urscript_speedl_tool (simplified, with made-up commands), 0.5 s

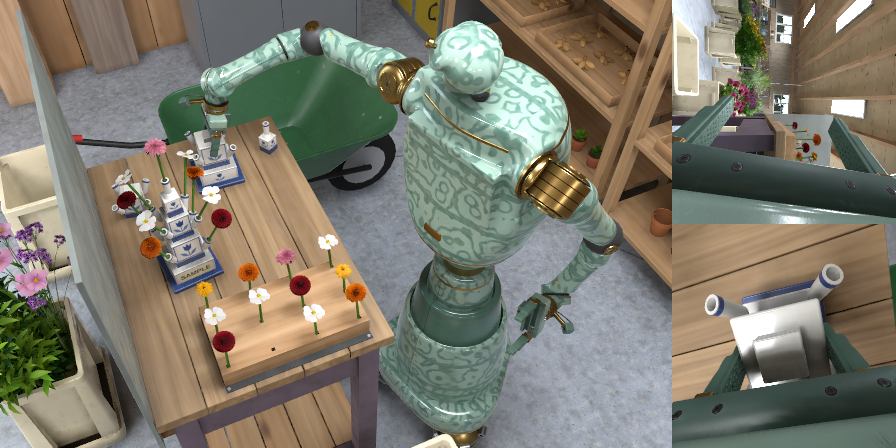R -399 1348 1507, -24 96 -10, -34 1 94, 78. L 423 1547 973, -68 -17 -72, 4 -98 20, 110. Base. Camera 2330, -2 75 66, 100 3 0

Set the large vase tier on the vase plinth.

right: speedl(in_tool([-0.002, 0.000, 0.002, 0.00, 0.00, 0.00]), a=5)
right: rq_move(28)
left: speedl(in_tool([0.000, 0.000, 0.000, 0.00, 0.00, 0.00]), a=5)
left: rq_move(0)
set_base([0.000, 0.000, 0.000])
